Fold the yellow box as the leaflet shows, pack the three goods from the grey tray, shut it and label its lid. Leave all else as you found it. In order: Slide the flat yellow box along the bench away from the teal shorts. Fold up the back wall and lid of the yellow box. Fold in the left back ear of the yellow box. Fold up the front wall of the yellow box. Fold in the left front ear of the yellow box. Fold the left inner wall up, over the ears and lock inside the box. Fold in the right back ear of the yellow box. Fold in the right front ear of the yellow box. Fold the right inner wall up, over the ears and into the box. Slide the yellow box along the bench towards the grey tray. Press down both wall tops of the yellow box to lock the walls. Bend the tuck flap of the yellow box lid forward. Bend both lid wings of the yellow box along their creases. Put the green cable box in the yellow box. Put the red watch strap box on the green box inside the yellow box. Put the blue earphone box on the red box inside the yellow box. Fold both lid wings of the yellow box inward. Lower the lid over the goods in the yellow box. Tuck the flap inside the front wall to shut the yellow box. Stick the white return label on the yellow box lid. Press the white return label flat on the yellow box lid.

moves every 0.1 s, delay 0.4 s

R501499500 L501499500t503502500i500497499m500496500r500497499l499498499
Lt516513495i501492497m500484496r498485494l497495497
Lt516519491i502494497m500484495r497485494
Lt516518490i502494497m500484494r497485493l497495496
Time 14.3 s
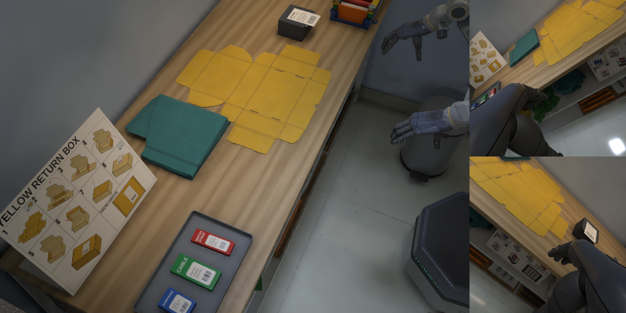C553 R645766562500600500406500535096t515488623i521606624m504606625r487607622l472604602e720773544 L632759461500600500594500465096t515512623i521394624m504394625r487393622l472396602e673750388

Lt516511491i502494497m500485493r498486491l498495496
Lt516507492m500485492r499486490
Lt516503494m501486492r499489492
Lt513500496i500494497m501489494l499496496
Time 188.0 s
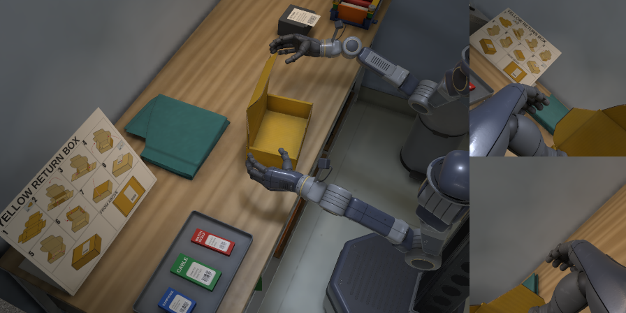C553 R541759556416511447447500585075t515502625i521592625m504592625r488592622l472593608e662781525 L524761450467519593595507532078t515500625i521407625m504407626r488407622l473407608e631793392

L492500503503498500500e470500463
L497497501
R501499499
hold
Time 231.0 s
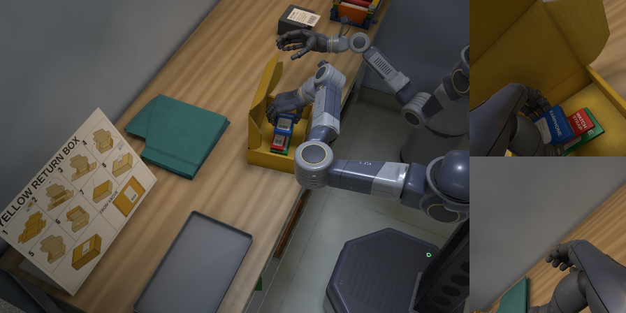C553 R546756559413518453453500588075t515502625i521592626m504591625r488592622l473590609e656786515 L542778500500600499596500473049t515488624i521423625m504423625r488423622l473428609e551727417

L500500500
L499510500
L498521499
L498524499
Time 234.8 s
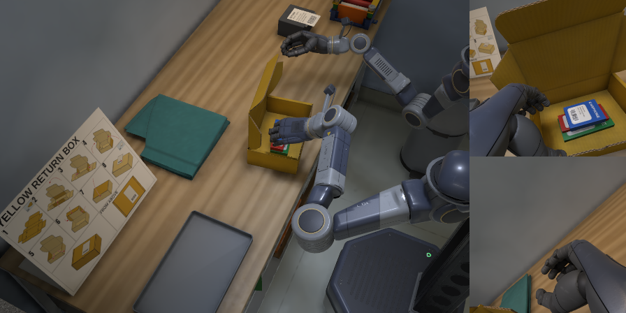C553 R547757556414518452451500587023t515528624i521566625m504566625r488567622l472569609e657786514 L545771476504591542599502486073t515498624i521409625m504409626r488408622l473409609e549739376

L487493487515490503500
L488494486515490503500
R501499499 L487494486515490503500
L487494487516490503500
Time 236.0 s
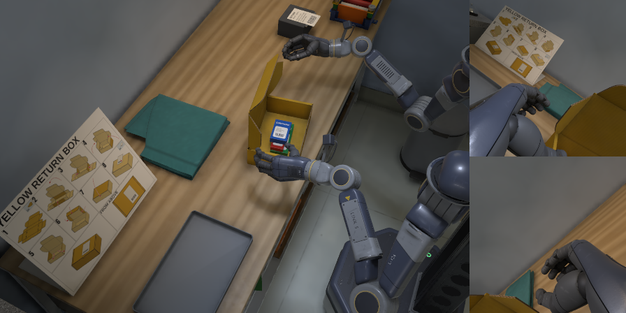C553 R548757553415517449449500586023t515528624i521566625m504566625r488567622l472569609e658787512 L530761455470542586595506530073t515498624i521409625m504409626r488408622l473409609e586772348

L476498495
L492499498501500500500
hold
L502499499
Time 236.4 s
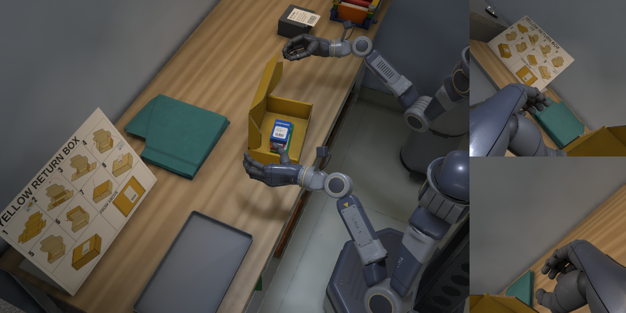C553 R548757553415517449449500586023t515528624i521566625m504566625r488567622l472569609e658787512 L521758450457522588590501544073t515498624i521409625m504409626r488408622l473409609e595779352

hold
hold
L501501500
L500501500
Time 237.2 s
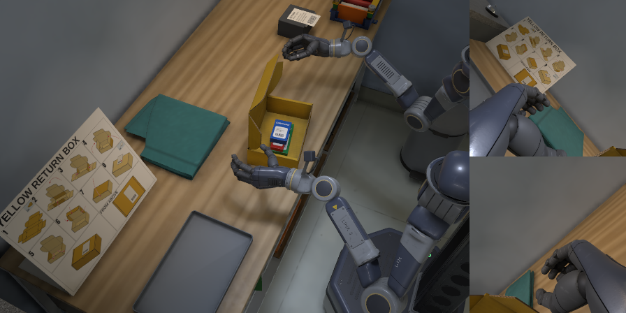C553 R548757553415517449449500586023t515528624i521566625m504566625r488567622l472569609e658787512 L513757449456517588589500545073t515498624i521409625m504409626r488408622l473409609e593778352

R489499497500500497500 L491499506499500498500t500492500i500507500m500507500r500507500l499508501
R478498495500499495500 L481499512498501497500t500488500i500512500m500512500r500511500l499512501e469487506
R473498494500499495500 L483499518497501497500t500488500i500512500m500512500r500511500e467485508
R475498494499500495500 L490498520498501497500t500495500i500506500m500506500l500502498
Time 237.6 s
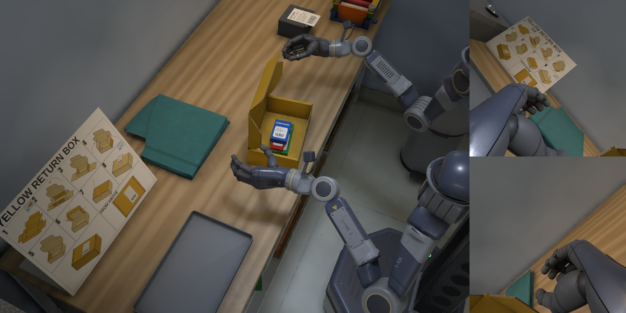C553 R548757553415517450449500586023t515528624i521566625m504566625r488567622l472569609e658787512 L513758449456517588589500545073t515498624i521409625m504409626r488408622l473409609e593778352

R481497491499500496500 L498498520499501498500t500491499i500504499m500502499r500506500l500501499
R487498488500499497500 L505498518499501499500t500499500i500503500m500504500r500503500
R497499485501498499500 L511499514500503501500t500497500i500503500r500504500
R506500484501496501500 L515500510501507503500t501490499i500507500m500504500r500502500e503501498
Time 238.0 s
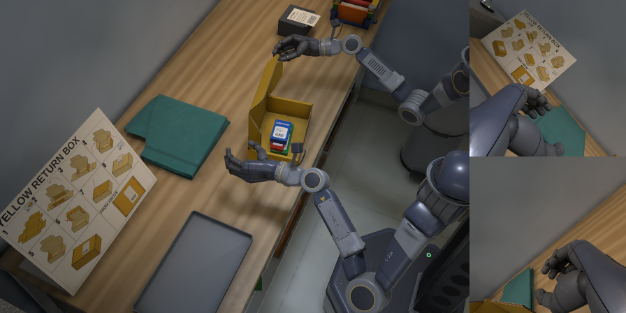C553 R538757551417523448448503585023t515528624i521566625m504566625r488567622l472569609e653784517 L506758455458522588590498544051t515487624i521421626m504420626r488419622l473421610e583774355

R510500483500493503500 L517500509501511504500t500499500i500501500m500501500e503498490
R509500483500489503500 L515500510501513504500e500493488
R505500484500486502500t501499501 L512500512501515502500
R500500484500483501500 L508500514500516499500t499504500
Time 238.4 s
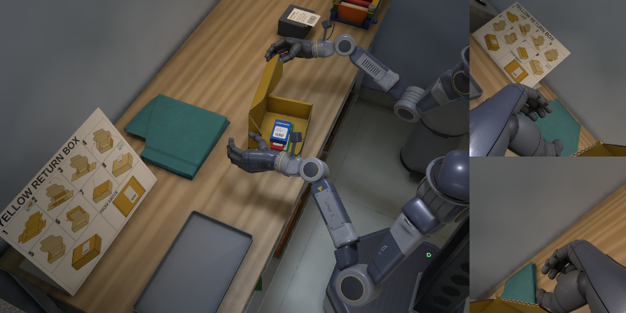C553 R534757547419526447446505584023t515528624i521566625m504566625r488567622l472569609e650782519 L508757462460523589591497541044t515483624i521424625m504424625r488423622l473422609e578773360

R495500483499482500500t501498501 L505500516499516498500t500504501
R492499484498483499500t501496501 L502499517499515498500t500505501
R495498489499489499500t501494501 L500499516499515498500
R499498494 L500498515500515498500
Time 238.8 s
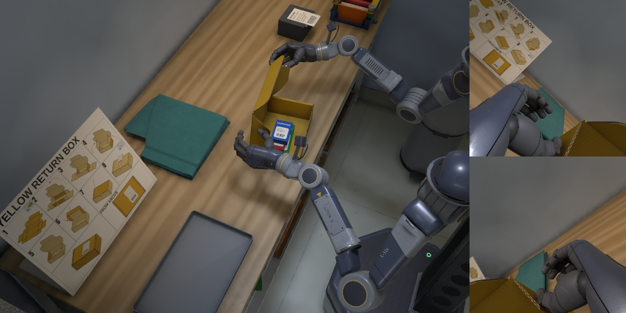C553 R537757538430523433432503573022t515529624i521566625m504566625r488567622l472569609e652783518 L515758468480520596598501520039t515479624i521425625m504425625r488424622l473422609e578770355

Rt501494501 L499498514500514499500
Rt501494501 L499499514500514500500
L498500514501514500500
L497499513501513500500
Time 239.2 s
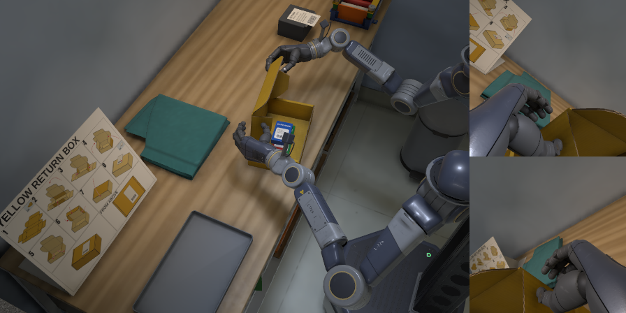C553 R535757533445522420418505558022t515530624i521566625m504566625r488567622l472569609e647779523 L516758475504522598600498496043t514483625i521425625m504425625r488424622l473422609e567756351

Rt502496501 L499498508500508500500t501499500
hold
L501499499500500500500t502498499
Rt501498500 L501500499t502498499
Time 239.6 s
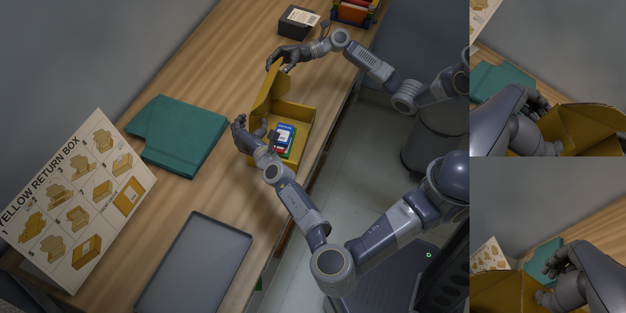C553 R535757533445522420418505557025t515527624i521566625m504566625r488567622l472569609e647778523 L516758481525521594597497475044t514484625i521425625m504425625r488424622l473422610e557738354

Rt501499500 Lt502498499
R500500499t501500500 Lt501498500
hold
Rt501500500 L501499500
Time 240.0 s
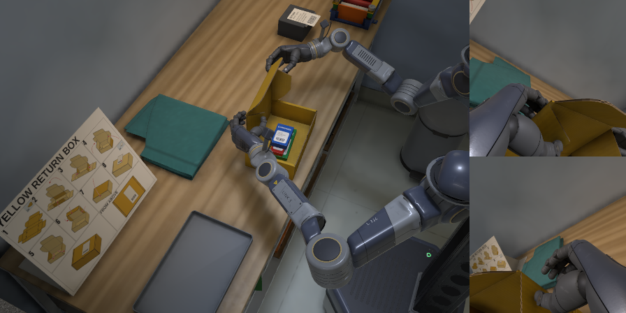C553 R535757533445522420418505557026t515525625i521566625m504566625r488567622l472569609e647779523 L516757482530521593595497470043t515484624i521425625m504425625r488424622l473422610e554732356

L499499499500502500500t500501501i500505500m500505500r500505500l500503500
R501499498500501499500t500501500 L496499498500506499500
R502499497 L494499498499509498500i500505500m500505500r500506500l500503500
R502499497500501500500 L494499497499510498500i500505500m500505500r500506500l500504500
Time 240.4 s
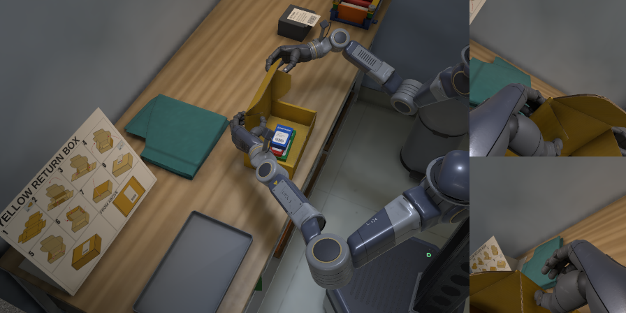C553 R535757533445522420418505558026t516526625i521566625m504566625r488567622l472569609e647779523 L516757482530521593595497470042t516482624i521425625m504425625r488424622l473422610e554732356

R502499498500502500500 L496499498500508498500i500505500m500505500r500506500l500504500
R503499497e504501500 L499499500500505499500i500505500m500505500r500506500l500504500
R503499496500502500500t500498500e505502500 L502499501i500505500m500505500r500506500l500504500
R503499496500503499500 L503499502500501500500i500505500m500505500r500506500l500505500
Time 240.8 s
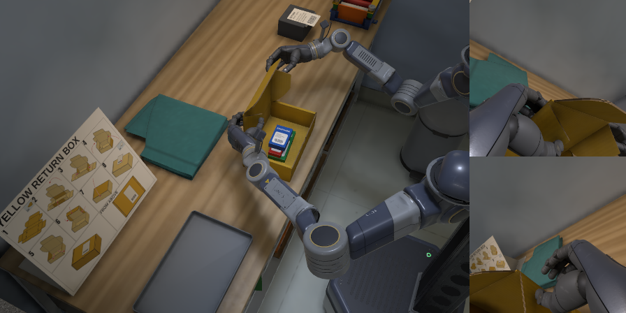C553 R535757532444523420419506558023t515528624i521566625m504566625r488567622l472569609e647779523 L514757482540521589592495460039t515484625i521430625m504430625r488430622l473425609e551724359

R503499496499503499500 L503499504i500505500m500505500r500500499l500505500
R502499496 L502499505i500505500m500506500l500505500
R502499496500502500500 L501499505i500505500m500506500l500505500
R503499495500503499500 L500499505i500505500m500500499l500506500
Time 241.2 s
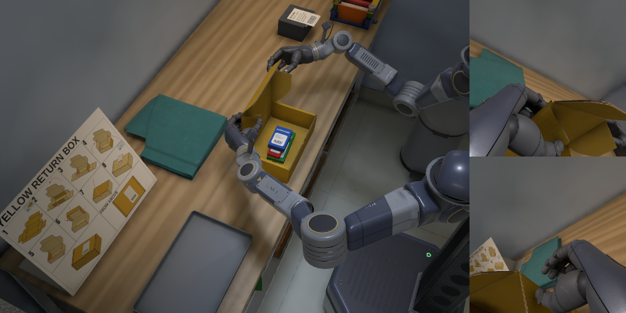C553 R536757531442523422421506561023t515528624i521566625m504566625r488567622l472569609e649780522 L513757481546520587589494454033t515484625i521436625m504436626r488436622l473430610e550719362

R503499495t501497501 L500499504i500505500l500506500
R503499495500502499500 L500499503i500506500l500506500
R503499496500503499500 L500499502t500494499i500501499m500500501r500499500l500507500
R503499496 L501499501t501485498i500504498m500503500r500500501
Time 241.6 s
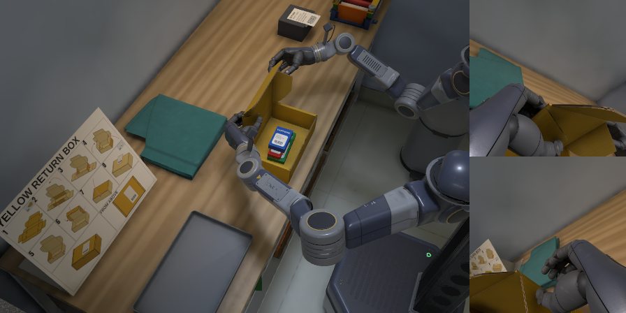C553 R537757530439523424423507564023t515528624i521566625m504566625r488567622l472569609e650781521 L513757483546520586589493454027t515484625i521442626m504442626r488436621l473436610e549719364

R504499495500501502500 L504500499501500503500t502476495i499507496m500506498r500501500
R508501494502501505500 L509500497503500507500t502475494i499510496m500506497r500502499
R511503494503501507500t502498500 L512500495504500509500t501484496i499510496r500503499l500501499
R512504494503500508500 L512501495504500509500t501485496i499514495m500505499l500503499
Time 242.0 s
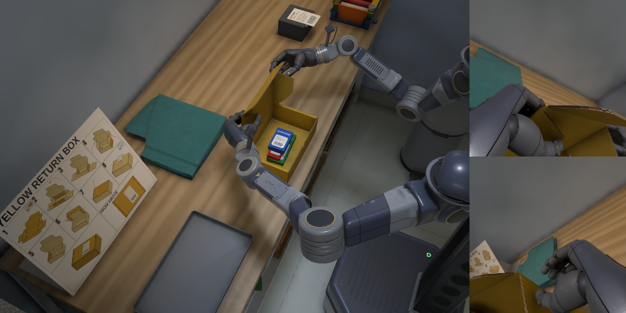C553 R538757529437524426426509566024t514527624i521566625m504566625r488567622l472569609e652782519 L513757485546520586588493454024t515482625i521446625m504440625r488435621l473444610e549719365

R511505494503500508500 L512502495504500509500i499515494m500505499r500501500
R510505495504500508500t500498501 L512502496503500510500t501483495i499515494m500505499r500501500l501502499
R508504496503500506500t499499501 L510502497502500508500t501481494i498515494m500505499l501502499
R505502498 Li496513495
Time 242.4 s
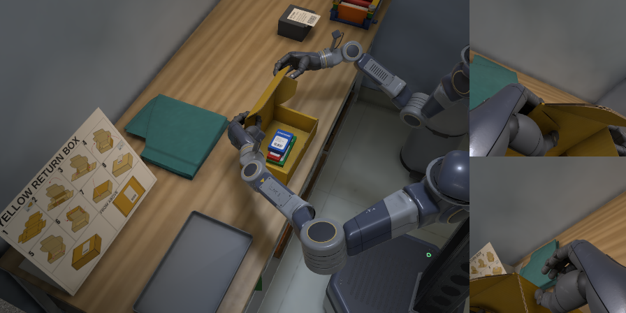C553 R541758527434521428426501567024t516527624i521566625m504566625r488567622l472569609e655785515 L516757483544521587589504454007t515469623i521448624m504446623r488438621l472446609e550725362

Rt498499500
L502500501500500500500
Rt498498500
Rt498498500
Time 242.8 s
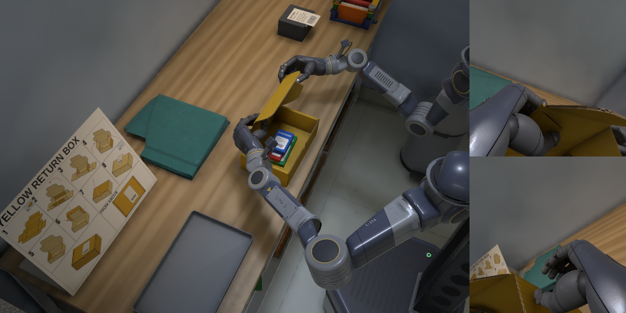C553 R545759525432518429427491567025t517527625i521566625m504566625r488567622l472569609e659789507 L520758481542522588588517455006t517471624i525451625m504449623r488439621l473447609e554734357

R501500499
R504500497500504501500
R509501494500509502500t498497500
R511501492500512502500
R510500492500511502500 L502501501
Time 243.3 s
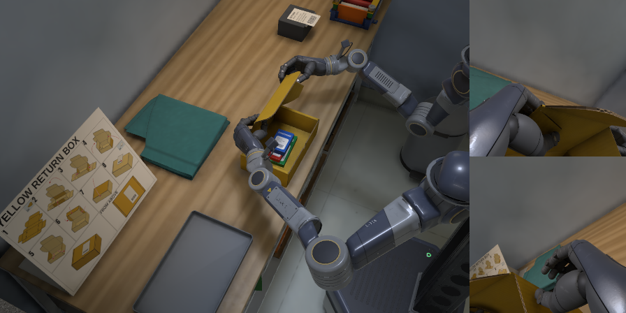C553 R545760525432518429427490567024t516528624i521566625m504566625r488567622l472569609e659789507 L520758481541522588587517455006t516471624i522451625m504449624r488439621l473447609e554735357

R505500491500504501500t499495501 Lt500480494i498514494m501505498r500501500l501501500
R499500491501496500500t500495501
R496500491501493500500t500494501
R495500491501493500500t501494501
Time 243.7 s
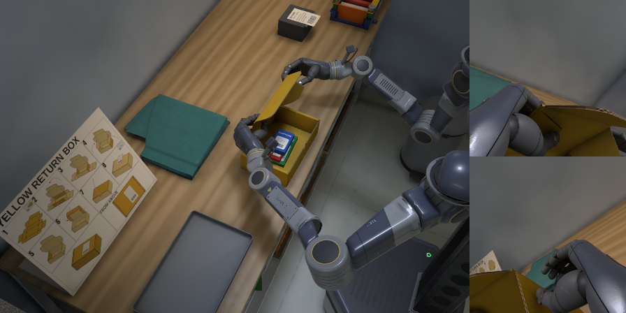C553 R547760524424516437435489575022t514529624i521566625m504566625r488567622l472569609e662792499 L520758482542522588587517455006t516471624i522451625m504449624r488439621l472447609e554735357

R497500493
Rt502494501
hold
Rt502496501
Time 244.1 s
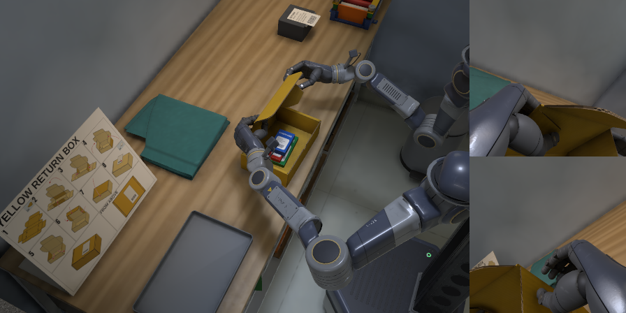C553 R548760520425516436434488574022t514529624i521566625m504566625r488567622l472569609e663792497 L520758482542522588587518454006t514471624i517451625m505449624r488440621l473447609e554735357

Lm500505497r500501500
R501499499t502498501 L502502500
R507502496501501503500t501499501 L505504498501499504500
R514506493503503507500t501500501 L509505496502499508500
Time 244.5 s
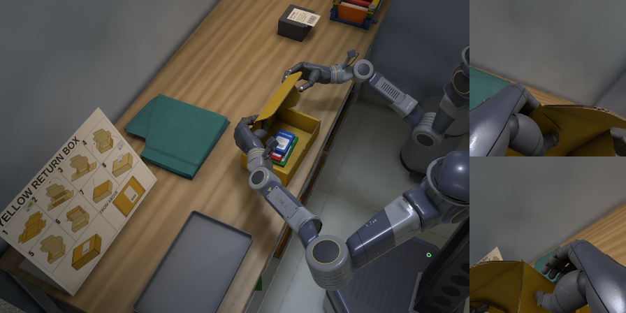C553 R547760519427517434432487572026t514525624i521566625m504566625r488567622l472569609e662792498 L520758482542522588587518454006t514471624i517451625m505449624r488440621l473447609e554735357

R514508493504502508500 L512506495502499510500i502514493m500505496r500501500l500501500
R510508494505501508500t501501500 L511507495502499510500
R508508495504500507500 L510508495503499510500
R508509496504500507500 L511508495503499510500t499481494i497511495m501506497l499502499
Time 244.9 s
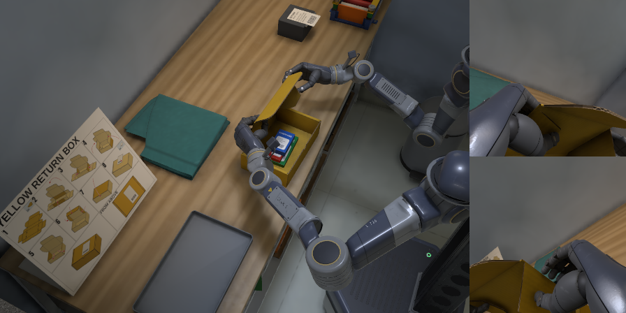C553 R548761518427516434432486572027t515524625i521566625m504566625r488567622l472569609e663792496 L521758481541522589587520455006t514471624i517451625m504449624r488441621l473447609e555737356

R508509496504500508500t500501500 L511508495503499510500e516526497
R507509496504500508500t499501499 L510508496503499510500e517526499
R506510497504500507500 L509510496502498510500i500514494l501503499
R506511497504500507500 L509511496502498510500
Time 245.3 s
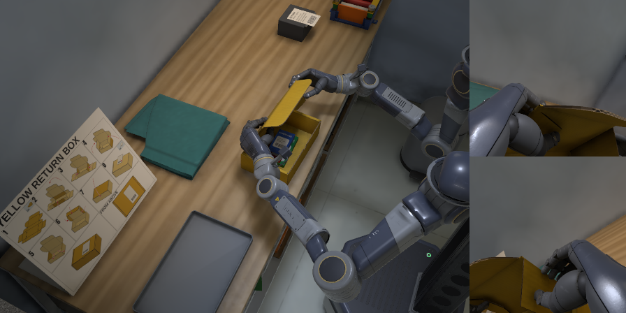C553 R553764515424511436436473572025t516526625i521566625m504566625r488567622l472569609e668794486 L525760479536523590583535457006t516471624i524451625m504449623r488442621l473447610e560747353

R505511497504500507500t499501500 L508512497502498510500
R505510497504500507500 L508512497503498510500i497511495m500507496
R505511497504500507500 L508512497503498510500
R504511498504500507500 L507512498502498509500
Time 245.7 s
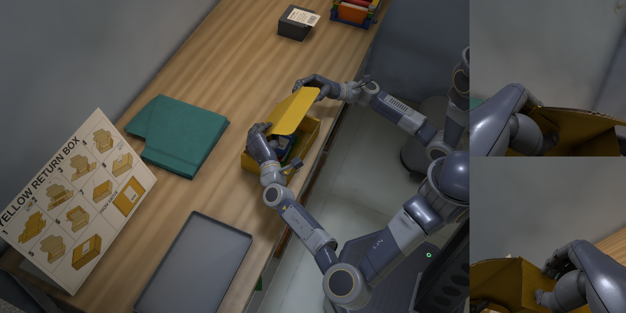C553 R556768514423506437440462570025t516527625i521566625m504566625r488567622l472569609e670793481 L529762477531524592577550461006t515471624i520450625m504448624r488442621l472446610e567757352

R502507499503500505500 L504509499501498506500
Rt500498500
hold
Rt501498500
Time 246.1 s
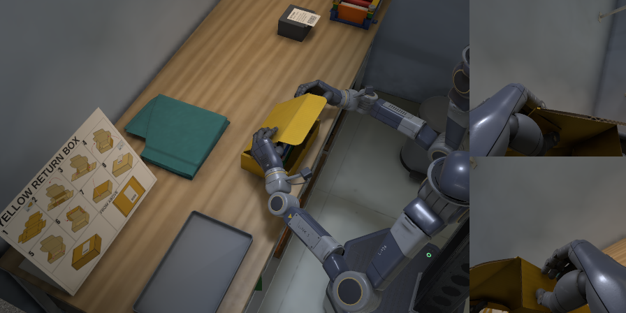C553 R558773513422502437445451567023t515528624i521566625m504566625r488567622l472569609e671793479 L533765475526523594569563465006t515471624i521451625m504448624r488442621l472445610e575766352

R501499501t501494500i500503500m500504500r500503500l500503500
R506497510t501484500i500511500m500512500r500511500l500511500
R512493520501500499500t501473499i500519500m500519500r500518500l500519500
R512487522503500495500t502467498i500522500m500518500r500517501l500521499
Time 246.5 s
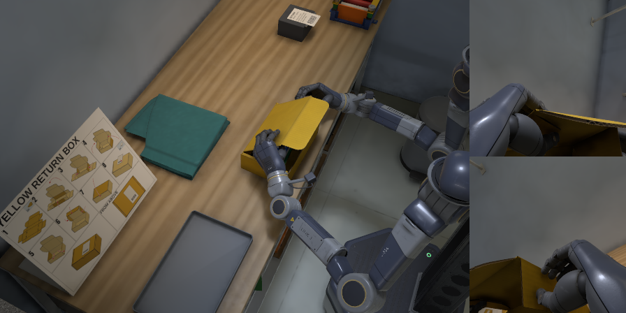C553 R559775512422500437447447566023t514529624i521566625m504566625r488567622l472569609e671793479 L534767474524523594566568467006t514471624i520451625m504448624r488442621l472445610e577768353

R509480520505500491500t501478499m500515500r500515500
R506474516507500487500t500495500r500510499 Lt499482494m501508495l502505499
R504470514509500485500t499505501
R502469510509500484500t499507501l500501500
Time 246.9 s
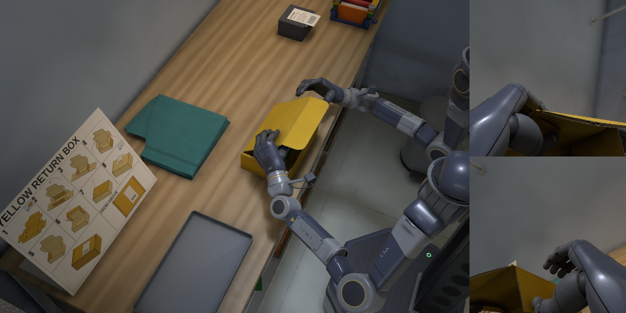C553 R562773518422502437446447565055t515510624i521580626m504580625r488580622l472583610e670793480 L534767474524523594566568467006t514471624i520451625m504448624r488442621l472445610e577768353

R500471506509500483500e493496537
R497475499509500483500e493494540
R494478494509501484500
R492479489509500484500
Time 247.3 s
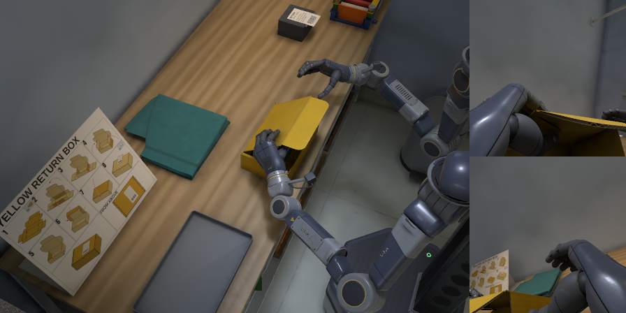C553 R564762525425525439435452559077t515499624i521592625m504591625r488592621l472593608e667793487 L534767475524523594566568467006t514472624i520451625m504449623r488442621l472446610e577768353

R491480488510500484500
R491480488510500484500
R491481486509500484500
R491485483509500484500
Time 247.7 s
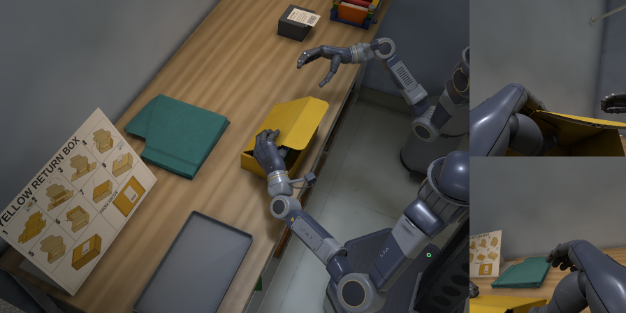C553 R563752524435552445424462553075t515501624i521592625m504591625r488593621l472593608e663790504 L534767475524523594565568467006t514472624i520451625m504449623r488442621l472446610e577768353

R491490479509500484500
R490496475509500484500
R490501471510500484500
R490503469510500484500e463466510
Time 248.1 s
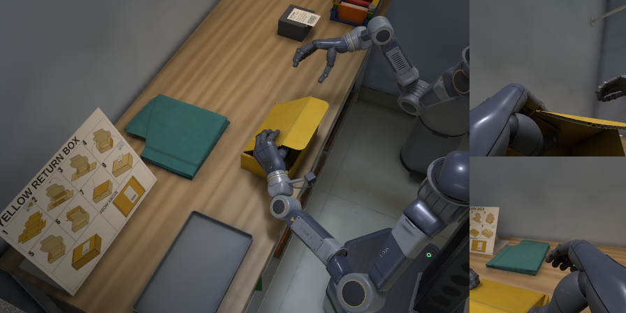C553 R559745518451574454416475548075t515502624i521592625m504591625r488593621l472593608e653780524 L534767475524523594565568467006t514472624i520451625m504449623r488442621l472446610e577768353

R490503469509500484500e462465504
R490505469509500484500e461466496
R490506468510500484500e461468490
R490508467510500484500e464464490
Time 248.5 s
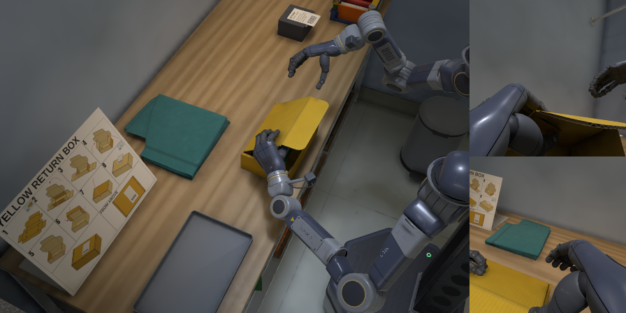C553 R555744507472590466412489546075t515502624i521592625m504591625r488593621l472593608e638765534 L534767475524523594565568467006t514472624i520451625m504449623r488442621l472446610e577768353

R490510467509500484500e468459490 Lt499481495i500510496m501508495l502505498
R490512470508500486500e474463489
R491514474506500489500e480468489
R493520481503500494500e490479495 Li499508496l501505498
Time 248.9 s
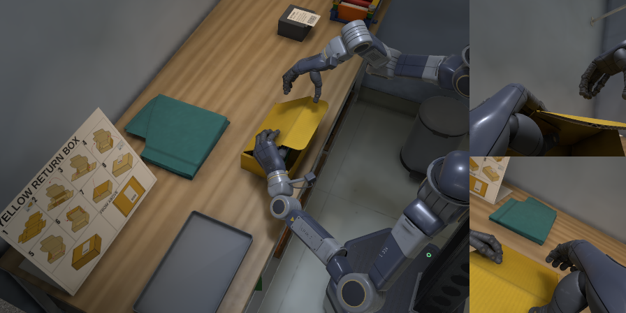C553 R551747494495598480411505546075t515502624i521592625m504591625r488593621l472593608e621750533 L534767475524523594565568467006t514472624i520451625m504449623r488442621l472446610e577768353

R495523487501500498500e496493497 L499503500
R498516494e499502498
hold
hold
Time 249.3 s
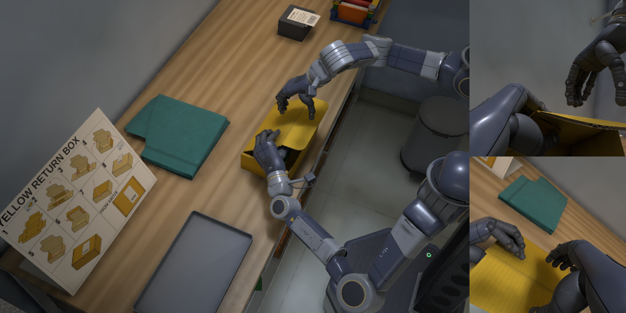C553 R547753481515599491414517547075t515502624i521592625m504591625r488593621l472593608e609734528 L534767475524523594566568467006t514472624i521452625m504449623r488442621l472446610e577768353

hold
hold
hold
R501500501
hold
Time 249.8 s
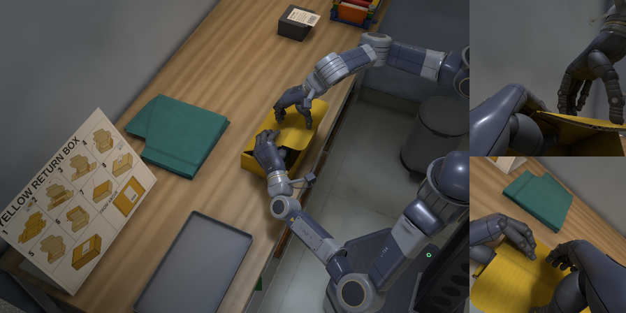C553 R546759479516598492414518547075t515501624i521592625m504591625r488593621l472593608e608732528 L534767475524523594565568467006t514472624i521452624m504449623r488442621l472446610e577768353

hold
Lt499485496i499506498m500507497l502504499
Lt499494499i500502499m500503499l501502499
Lt500501500i500499500m500499500r500499500l500499500
Lt500502500i500498500m500498500r500498500l500498500
Lt500503500i500497500m500497500r500496500l499496500
Lt500504500i500496500m500496500r500495500l499495500
Lt500509499i500478501m500487500r500489501l499481499
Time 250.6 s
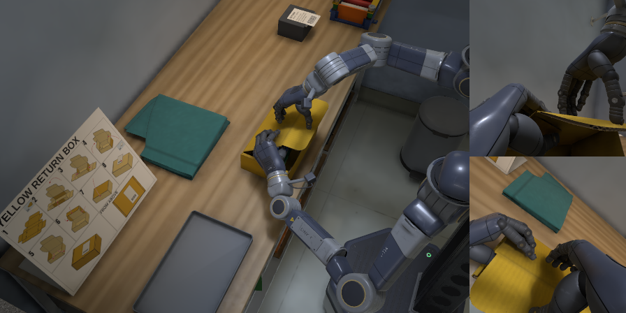C553 R546759479516598491414518547075t515501624i521592625m504591625r488593621l472593608e608732528 L534767475524523594565568467007t514472624i521451625m504449624r488442621l472446610e577768353

Lt500517499i500478500m500476501r500487501l500476499
Lt501526498i500474500m500474501r500480501l501476500
Lt501527498i500478500m500482502r500479500l500481499
Lt502521497i500484500m500486500r500486500l500490499
